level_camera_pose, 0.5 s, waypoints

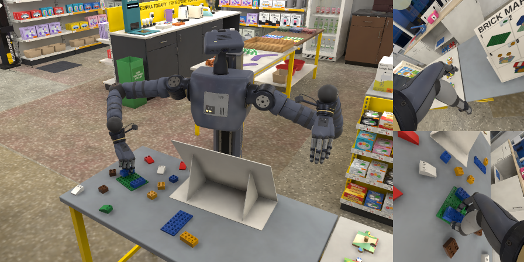R -346 867 1315, -19 98 -1, 68 12 -73, 14, tips 17 27 124, 18 67 126, 7 45 62, -10 43 56, -22 42 51. L 431 647 1084, 0 100 0, 36 0 93, 96, tips 15 12 123, 21 -106 124, 4 -106 125, -13 -107 122, -28 -104 102. Base. Camera 907, -1 45 89, 100 2 0
R414717579481598499568512427014t500500500i500500500m500500500r500500500l500500500 L608662521500600500536500593096t500500500i500500500m500500500r500500500l500500500 B500500500

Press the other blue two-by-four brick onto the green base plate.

R412718579483599499567511427001t504528490i502471488r500499499
